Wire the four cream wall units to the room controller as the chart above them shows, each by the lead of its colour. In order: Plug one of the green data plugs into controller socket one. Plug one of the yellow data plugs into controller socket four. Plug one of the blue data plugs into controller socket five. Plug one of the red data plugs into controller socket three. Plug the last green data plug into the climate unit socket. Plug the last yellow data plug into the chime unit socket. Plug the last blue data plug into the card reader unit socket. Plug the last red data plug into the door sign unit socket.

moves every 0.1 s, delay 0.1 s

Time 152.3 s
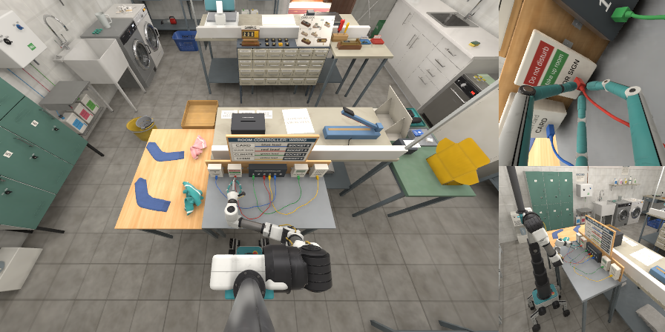C560 R473776378501541591500591459019t500484700i514508700m486508699e555744278 E500560

R499475478t500488500i511507500m489506500
R499470473t500493500m493504500
R499469470
R499469469
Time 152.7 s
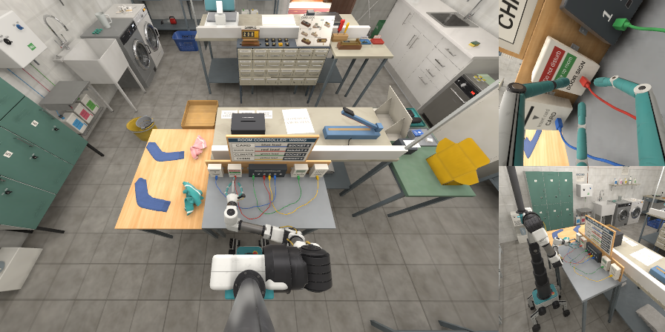C560 R473767370500541591500591459051t500468700i527516700m473516700e557744275 E500560

R499470468
R499470468
R499471469
R499475472
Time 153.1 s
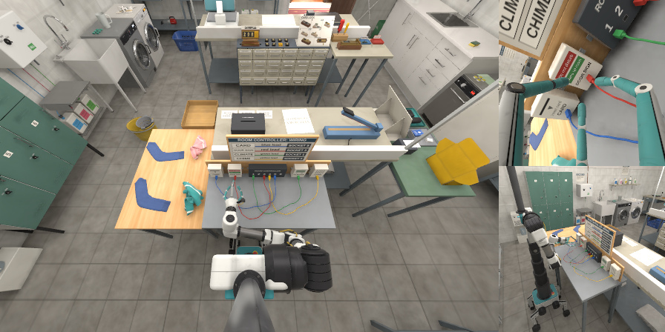C560 R473756359500541591500591459051t500468700i528516700m472516700e556746270 E500560

R499479477
R499485484
R499491489
R498495494
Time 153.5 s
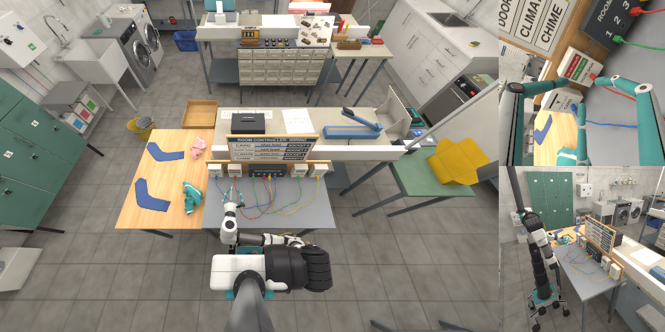C560 R473750351501541591500591459051t500468700i528516700m472516700e555747268 E500560

hold
hold
R499499499
hold
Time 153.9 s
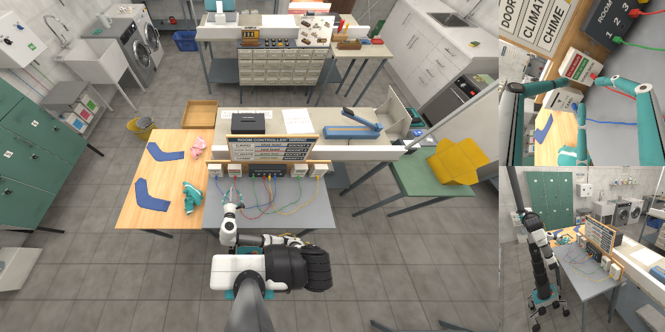C560 R473749350501541591500591459051t500468700i528516700m472516700e555747268 E500560

hold
hold
hold
hold
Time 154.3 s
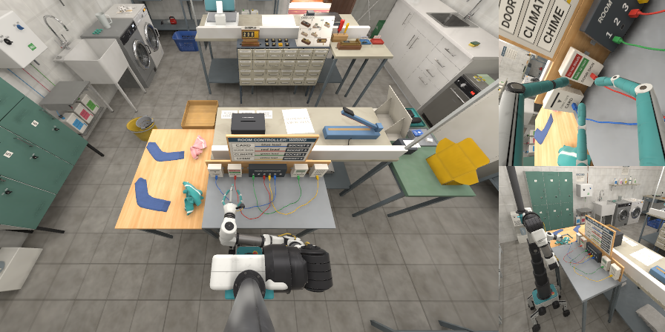C560 R473749350501541591500591459051t500468700i528516700m472516700e555747268 E500560

hold
hold
hold
hold
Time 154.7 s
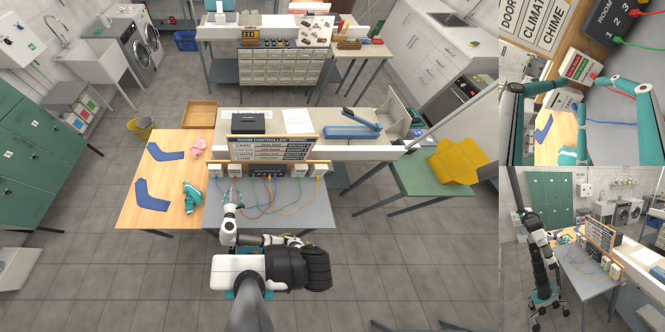C560 R473749350501541591500591459051t500468700i528516700m472516700e555747268 E500560

done
